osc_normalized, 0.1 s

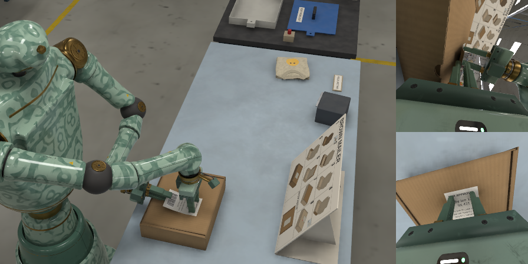R 541 67 77, 7 0 -100, 5 -100 0, 37. L 452 65 84, 98 7 -21, 21 2 98, 9. Base. Camera 924 -977 1366, -25 71 -66, 95 32 -1

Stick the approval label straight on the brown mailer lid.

[0.000, 0.000, 0.000, 0.000, 0.000, 0.000, 0.34, -0.016, -0.002, 0.002, 0.000, 0.000, 0.000, 0.83, 0.000, 0.000, 0.000]
